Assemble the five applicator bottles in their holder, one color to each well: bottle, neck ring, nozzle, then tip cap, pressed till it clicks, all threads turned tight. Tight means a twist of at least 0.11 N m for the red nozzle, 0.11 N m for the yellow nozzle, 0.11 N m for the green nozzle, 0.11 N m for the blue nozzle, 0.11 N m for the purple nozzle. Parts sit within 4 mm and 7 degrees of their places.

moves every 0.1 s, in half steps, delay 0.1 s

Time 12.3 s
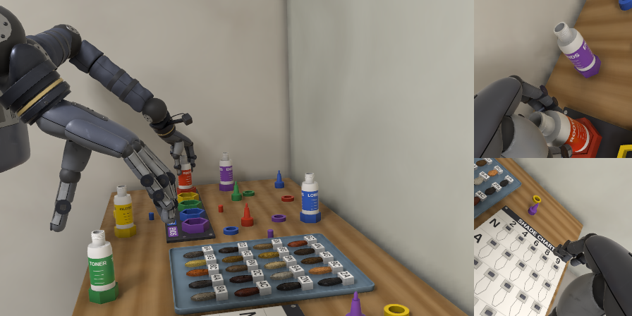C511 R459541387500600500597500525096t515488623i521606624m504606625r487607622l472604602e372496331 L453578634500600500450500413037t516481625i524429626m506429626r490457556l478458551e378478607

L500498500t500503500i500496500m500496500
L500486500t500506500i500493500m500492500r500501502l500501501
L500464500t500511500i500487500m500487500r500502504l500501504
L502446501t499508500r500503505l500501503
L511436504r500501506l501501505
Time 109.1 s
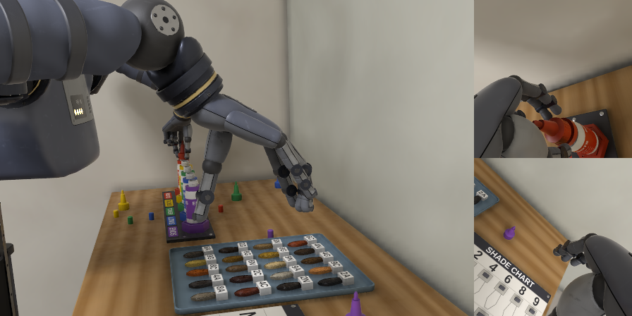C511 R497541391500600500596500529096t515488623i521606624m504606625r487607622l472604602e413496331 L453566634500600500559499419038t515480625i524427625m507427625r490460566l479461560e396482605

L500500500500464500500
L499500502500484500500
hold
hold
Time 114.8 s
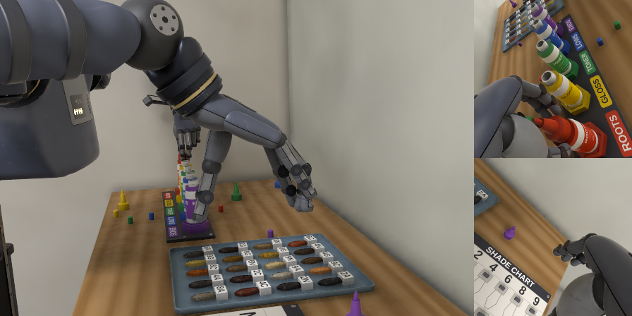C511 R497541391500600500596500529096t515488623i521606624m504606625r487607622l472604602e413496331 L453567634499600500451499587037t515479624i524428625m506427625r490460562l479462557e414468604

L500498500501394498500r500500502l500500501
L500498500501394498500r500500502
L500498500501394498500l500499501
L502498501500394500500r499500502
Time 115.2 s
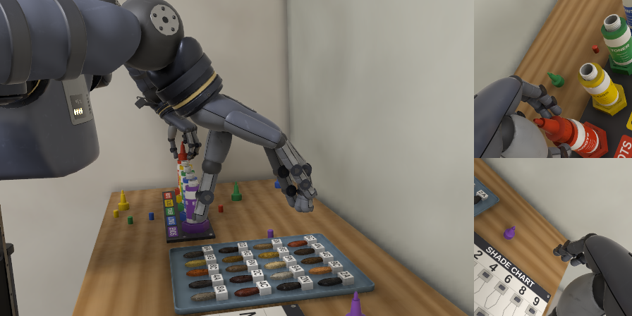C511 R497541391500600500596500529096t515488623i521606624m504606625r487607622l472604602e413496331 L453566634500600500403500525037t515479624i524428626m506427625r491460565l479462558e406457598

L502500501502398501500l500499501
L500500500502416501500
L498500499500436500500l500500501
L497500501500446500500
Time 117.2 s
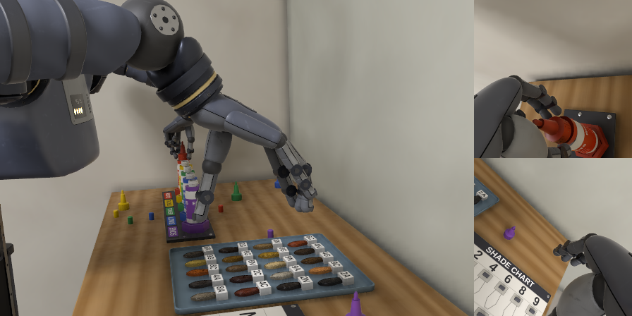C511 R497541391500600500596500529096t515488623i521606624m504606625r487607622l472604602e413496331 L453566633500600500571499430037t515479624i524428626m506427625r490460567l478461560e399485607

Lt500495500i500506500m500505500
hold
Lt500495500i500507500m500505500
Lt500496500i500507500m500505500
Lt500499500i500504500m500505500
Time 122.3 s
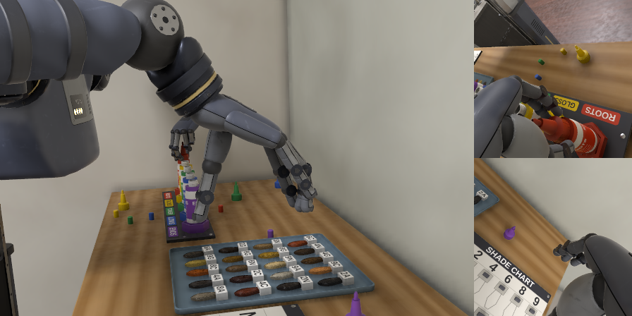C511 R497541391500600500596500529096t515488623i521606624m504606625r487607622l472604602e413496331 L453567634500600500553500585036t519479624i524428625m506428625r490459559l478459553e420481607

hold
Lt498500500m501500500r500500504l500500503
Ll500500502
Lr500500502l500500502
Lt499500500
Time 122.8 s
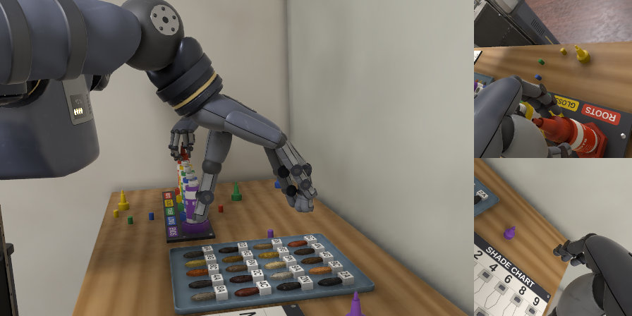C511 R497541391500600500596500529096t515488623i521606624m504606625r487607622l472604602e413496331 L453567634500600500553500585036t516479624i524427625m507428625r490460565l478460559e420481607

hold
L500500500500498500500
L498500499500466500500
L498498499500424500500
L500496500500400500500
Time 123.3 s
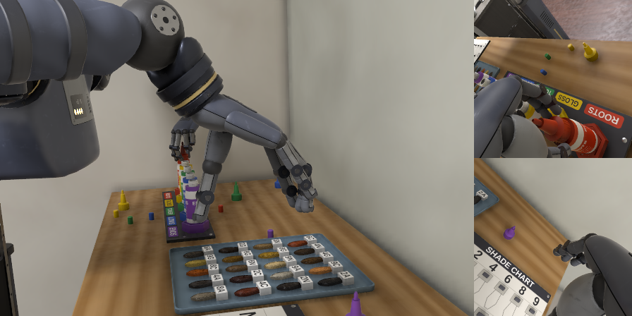C511 R498541391500600500596500529096t515488623i521606624m504606625r487607622l472604602e413496331 L453567633500600500528500596037t515479624i524427625m507428625r490460566l478460559e419480607

L500494500500394500500
L500496500500394500500
L500494500500394500500
L500494500501394498500
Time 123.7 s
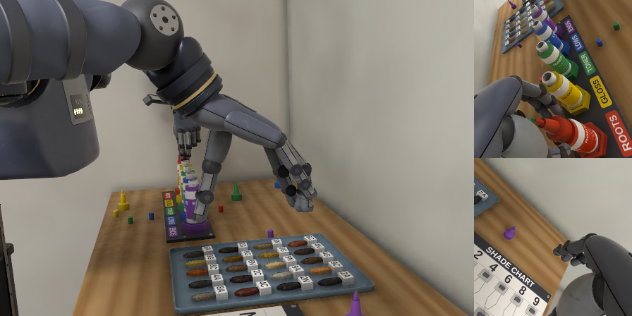C511 R497541391500600500596500529096t515488623i521606624m504606625r487607622l472604602e413496331 L453566634499600500451500587037t515479624i524427625m507428625r490460566l478460559e414470604

L500496500501396498500
L500496500500396500500
L501496498500396500500
L500494500503394499500
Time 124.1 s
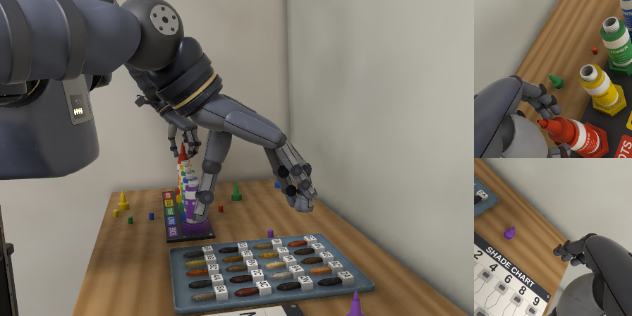C511 R497541391500600500596500529096t515488623i521606624m504606625r487607622l472604602e413496331 L453565634499600499404500527037t515479624i524427625m507428625r490460566l478460559e407458599

L502494501503396499500
L502496501500402500500
L499498502500408500500
L497498501501410503500e400538491
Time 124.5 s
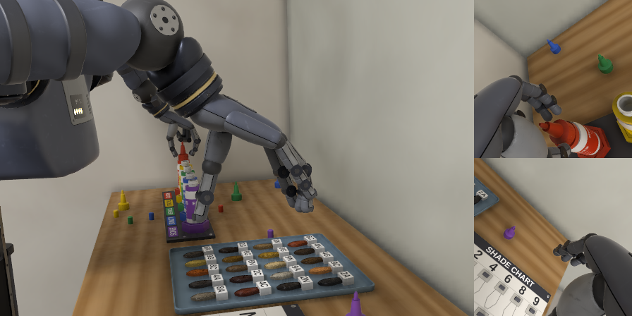C511 R497541391500600500596500529096t515488623i521606624m504606625r487607622l472604602e413496331 L453564634500600499411500455037t515479624i524427625m507428625r490460566l478460559e394453594

L498498499499406502500e415556499
L499496502502400501500e453556510
L501494503504398501500
L503494503504412501500
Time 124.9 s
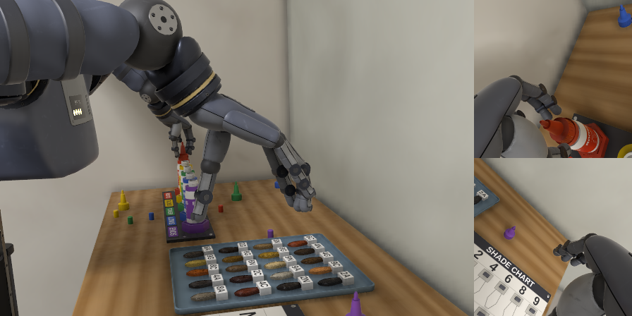C511 R497541391500600500596500529096t515488623i521606624m504606625r487607622l472604602e413496331 L453564633501600499464499407037t515479624i524427625m507428625r490460566l478460559e382465596

L503498503502452501500
L501500503501486503500
hold
hold
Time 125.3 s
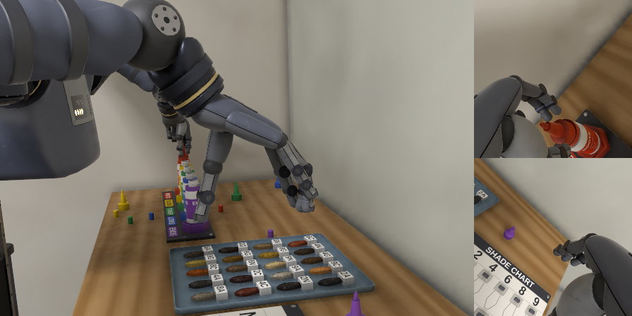C511 R497541391500600500596500529096t515488623i521606624m504606625r487607622l472604602e413496331 L453563633500600500485500401037t515479624i524427625m507428625r490460566l478460559e385467598

L513486505500506500500t500507500i500493500m500493500
L531474508500512500500
L555480513500514500500
L580494516500512500500
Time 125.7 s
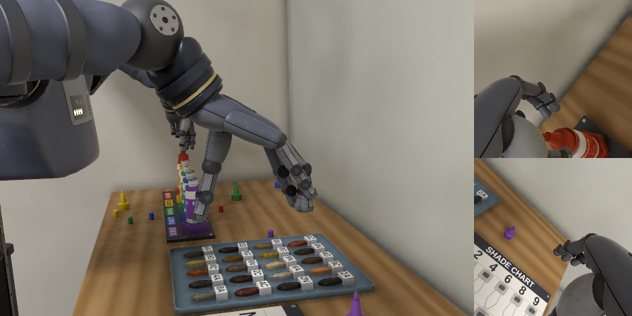C511 R497541391500600500596500529096t515488623i521606624m504606625r487607622l472604602e413496331 L459560635500600500478500402049t515485624i524421625m507421625r490460566l478460559e387468599

L597508521500512500500
L603518523500514500500
L605524523500514500500
L603526523501514498500
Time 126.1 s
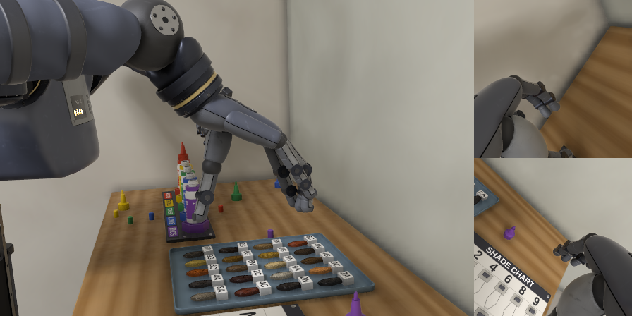C511 R497541391500600500596500529096t515488623i521606624m504606625r487607622l472604602e413496331 L481563640499600499469499405050t515486624i524421625m507421625r490460566l478460559e401479606

L602528520501512498500
L602530520503512499500
L601534522503514499500
L601534522503514499500
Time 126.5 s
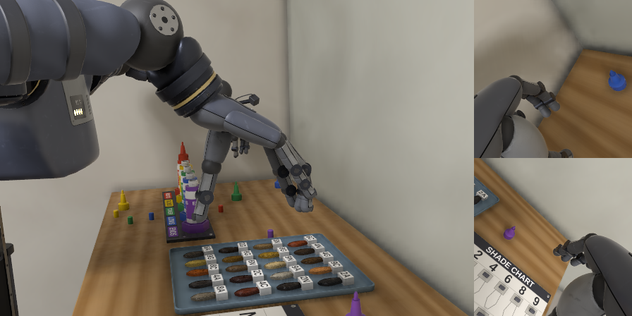C511 R497541391500600500596500529096t515488623i521606624m504606625r487607622l472604602e413496331 L503569644499600499460499409050t515486624i524420625m507421625r490460566l478460559e417496609

L599534521501514498500
L597534521503514499500
L587530519503512499500e587558474
L571526515503512499500e575538473
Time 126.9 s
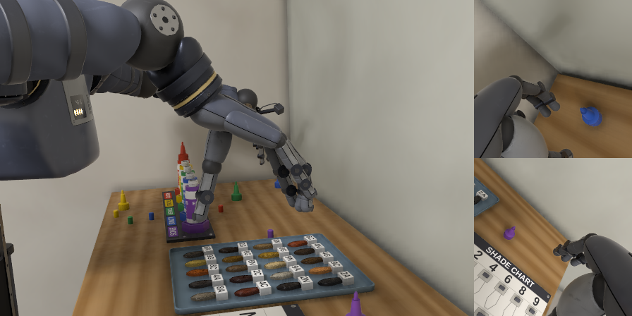C511 R497541391500600500596500529096t515488623i521606624m504606625r487607622l472604602e413496331 L523577648499600499451499413050t515486624i524420625m507421625r490460566l478460559e435511605

L541514510
hold
hold
L497498501
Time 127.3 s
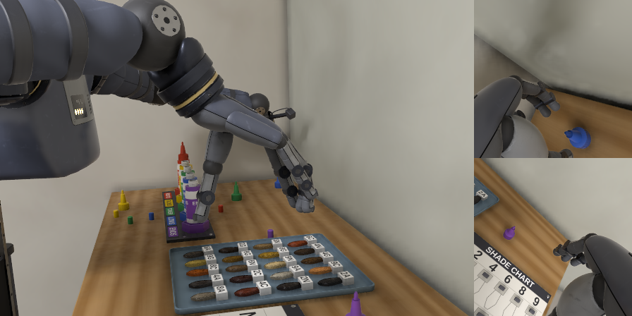C511 R497541391500600500596500529096t515488623i521606624m504606625r487607622l472604602e413496331 L529579649500600500448500415050t515486624i524420625m507421625r490460566l478460559e441514602

L499506502t500495500i500504500m500504500
L502542501t500494500i500505500m500505500
L502578501i500505500
L500576500t500496500i500505500m500505500
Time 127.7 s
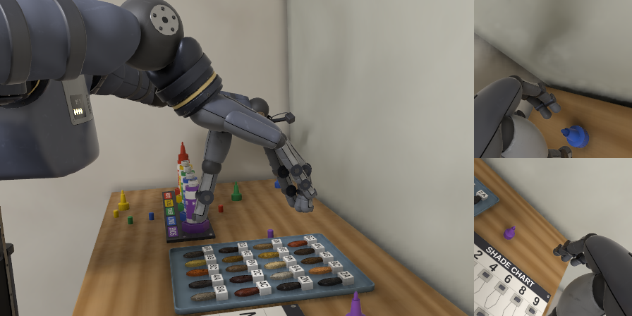C511 R497541391500600500596500529096t515488623i521606624m504606625r487607622l472604602e413496331 L529587649500600500448500415041t515481624i524425625m507425625r490460566l478460559e443517601

L499552502t500496500i500504500m500504500
L498528499t500496500i500504500m500505500
L498516499t500496500i500504500m500505500
Lt500496500i500504500m500504500
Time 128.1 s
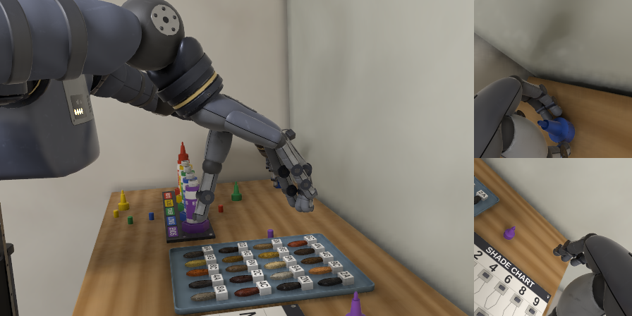C511 R497541391500600500596500529096t515488623i521606624m504606625r487607622l472604602e413496331 L528595650500600500448500415031t515477624i524430625m507431625r490460566l478460559e445521599

Lt500496500i500504500m500505500
L500500500t500496500i500504500m500504500
L500500500t500501500i500499500m500505500
Lt500495499i499501500m499501500
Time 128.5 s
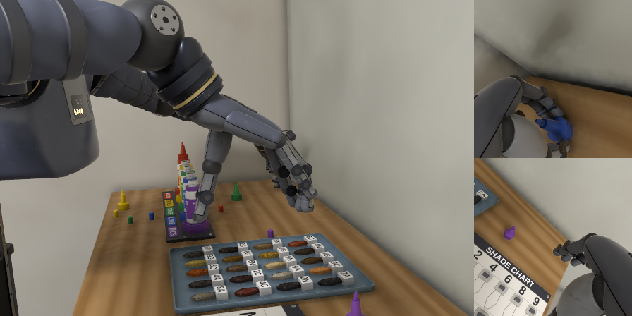C511 R497541391500600500596500529096t515488623i521606624m504606625r487607622l472604602e413496331 L529596650500600500448500415026t515475625i524433625m507435625r490460566l478460559e445521598

Lt501485496i499505499m499504498r500500498l501500498
L500496500t501481495i499508498m499505497r500500497
L501474498t501487496i499507498l501500497
L498450493t501486496i499508498m500507497r500500497
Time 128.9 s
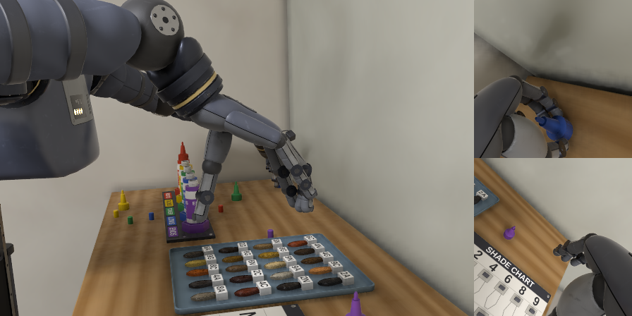C511 R498541391500600500596500529096t515488623i521606624m504606625r487607622l472604602e413496331 L529594649500600500448500415023t515472624i524433625m506435625r490460563l479460557e444520599

L496442471r500500497l500500498
L494448448t502485496i499508498l500500498
L492454426t502484495i499509497m500508497r500500497l500500498
L492458411t502481495i499510497m500509497l500499498
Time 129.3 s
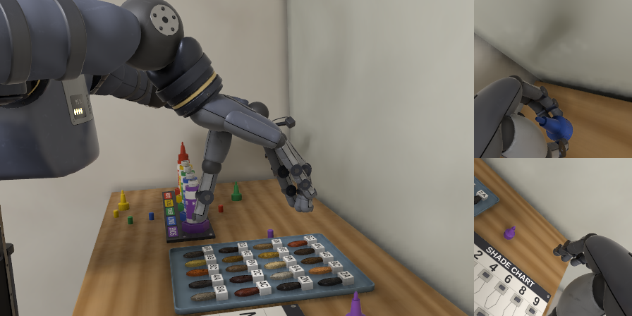C511 R497541391500600500596500529096t515488623i521606624m504606625r487607622l472604602e413496331 L527582639500600501448501415023t515472624i524433625m506435625r491460560l479460554e437514603

L491464402t502479494i498511497r500499497l500499498
L490468399m500509496l500499498
L488470399
L489472397m499510496r499499499l500499499
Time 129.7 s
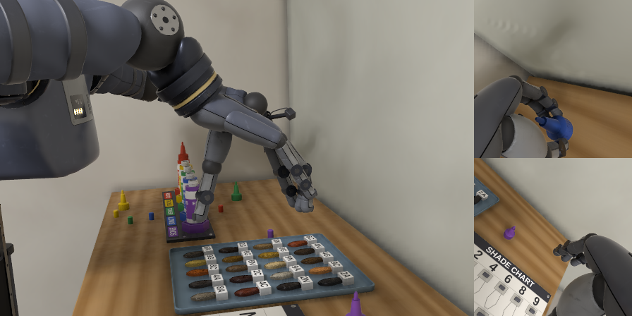C511 R497541391500600500596500529096t515488623i521606624m504606625r487607622l472604602e413496331 L525575618500600501448501415023t515472624i523433625m507435625r491459557l479459552e433510605

L490474398497498501500e509492499
L490476398e514498497
L490476398r500499499
L490478398
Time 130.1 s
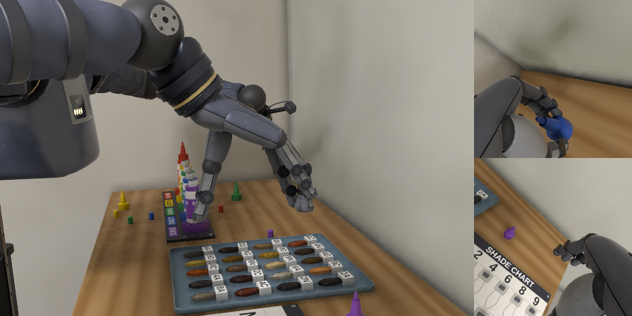C511 R497541391500600500596500529096t515488623i521606624m504606625r487607622l472604602e413496331 L523569596500600500449500414023t515472624i523433625m506435625r490458557l478458551e435510605

L491478396
L490480398
L490480398
L490480398
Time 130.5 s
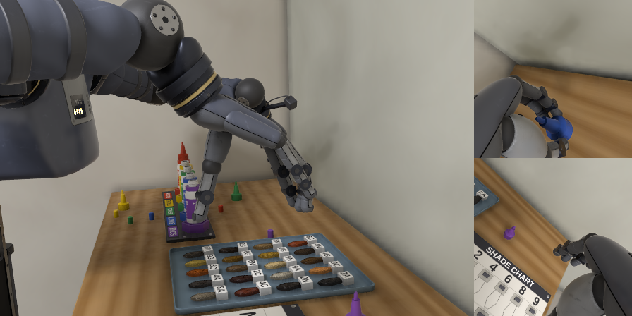C511 R497541391500600500596500529096t515488623i521606624m504606625r487607622l472604602e413496331 L521565574500600500449500414023t515472624i523433625m505435625r490458556l478458551e443515601

L490480398e558524467
L490480398e565522461
L489482397e567522455
L490484399e570506452
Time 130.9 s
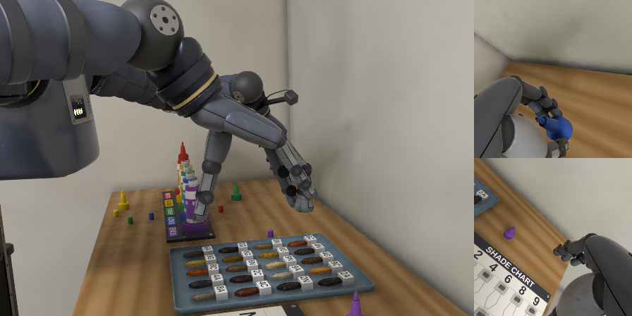C511 R497541391500600500596500529096t515488623i521606624m504606625r487607622l472604602e413496331 L518560551500600500449500414023t515472624i523433625m505435625r490458556l478458551e456520593

L492484409t501480494e572466457
L492486426e562446466
L494492459500498500500e538460480
Le512490492
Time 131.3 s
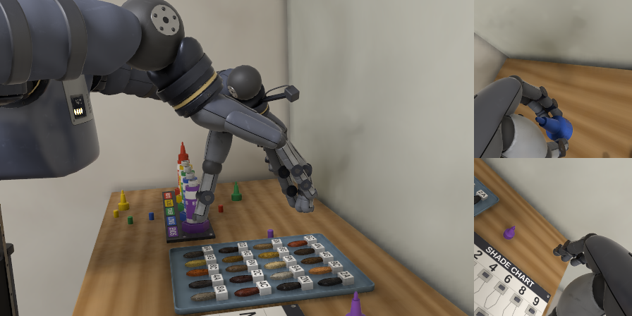C511 R497541391500600500596500529096t515488623i521606624m504606625r487607622l472604602e413496331 L517558536501600500449501414023t515472624i523433625m505435625r490458556l478458551e468513586

hold
hold
hold
hold
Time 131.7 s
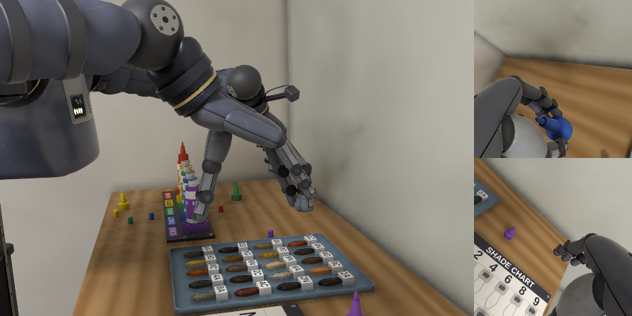C511 R497541391500600500596500529096t515488623i521606624m504606625r487607622l472604602e413496331 L517558536500600500450500414023t515472624i523433625m505435625r490458556l478458551e468513586

B497500504
B490500517
B480499535
R494496504 B472499551
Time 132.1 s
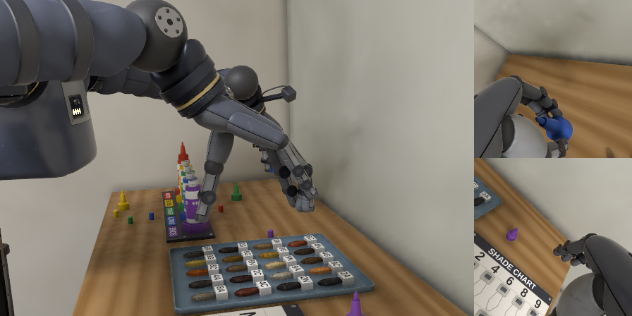C511 R498541395500600500594500534096t515488623i521606624m504606625r487607622l472604602e416496332 L510558542500600500454500411023t515472624i523433625m505435625r490458556l478458551e458513589

R493494506 L492496505 B466498560
B463498564
R500500500 L498498499 B463498563
B467498555
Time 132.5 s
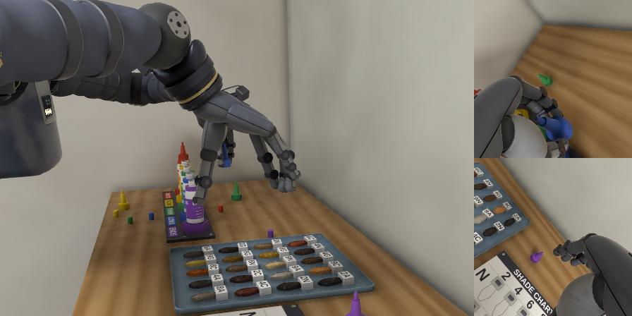C511 R494541415500600500586500551096t515488623i521606624m504606625r487607622l472604602e426496337 L478558561500600500471500404023t515472624i523433625m505435625r490458556l478458551e419513598

B475499543
B485500525
R505502498 L507502498 B494500509
R506504496 L510504497t500480494m501509497
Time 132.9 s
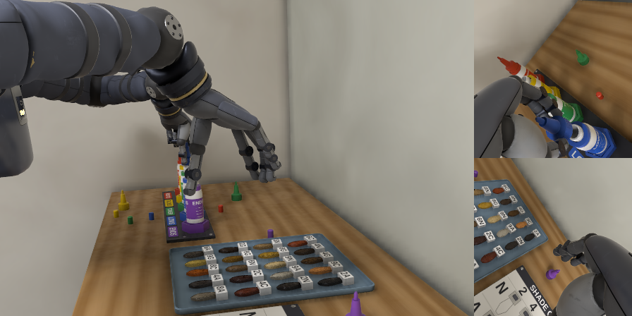C511 R490540423500600500581500558096t515488623i521606624m504606625r487607622l472604602e430496339 L462557567501600500480500402023t515472624i523433625m505435625r490458556l478458551e400513599

hold
hold
hold
hold
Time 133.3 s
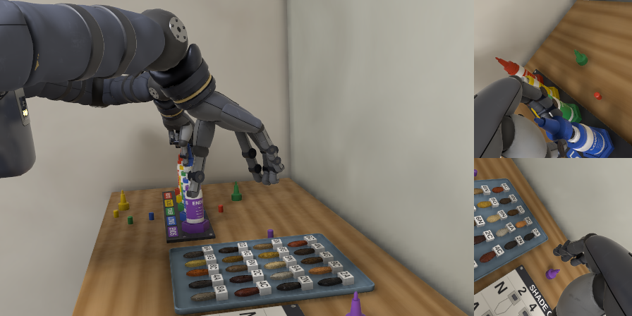C511 R491541423500600500581500558096t515488623i521606624m504606625r487607622l472604602e430496339 L463558567500600500480500402023t513472624i523434625m507435625r490458556l478458551e401513599

Lt503480494i499511497m499510496
hold
hold
hold
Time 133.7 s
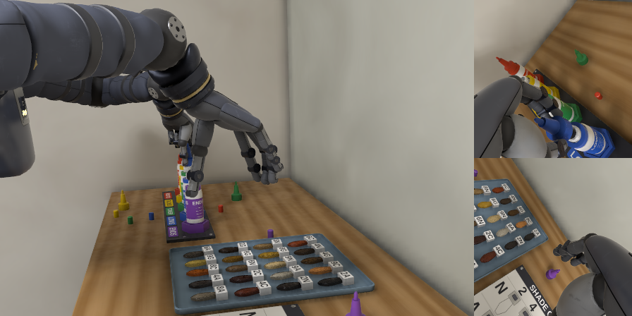C511 R491541423500600500581500558096t515488623i521606624m504606625r487607622l472604602e430496339 L463558567500600500480500402023t513472624i524434625m506435625r490458556l478458551e401513599

hold
L500506500
L502510501
L502512501t504480494e502492501
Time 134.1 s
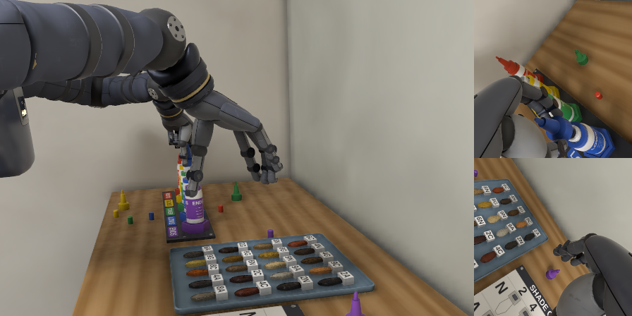C511 R491541423500600500581500558096t515488623i521606624m504606625r487607622l472604602e430496339 L463559567500600500480500402023t513472624i524434625m506435625r490458556l478458551e401514599

L502512501
L500512500
L500512500
L500512500e502492501
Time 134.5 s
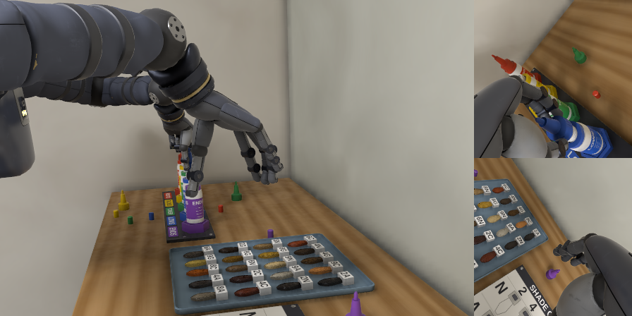C511 R491541423500600500581500558096t515488623i521606624m504606625r487607622l472604602e430496339 L463562567500600500480500402023t515472624i524434625m506435625r490458556l478458551e401513599

L500512500e502492501
L500510500e500500500
L500510500e498508499
L500510500
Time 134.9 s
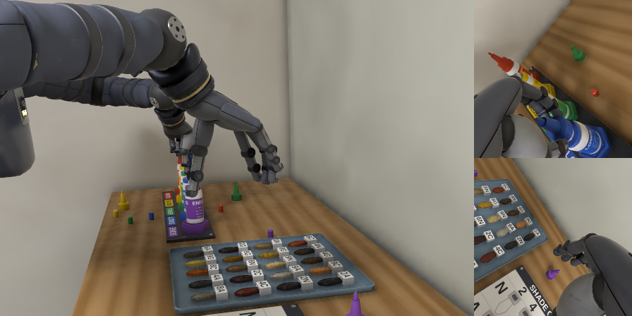C511 R491541423500600500581500558096t515488623i521606624m504606625r487607622l472604602e430496339 L463564567500600500480500402023t515472624i524434625m506435625r490458556l478458551e401513599

L500510500
L500506500
hold
hold
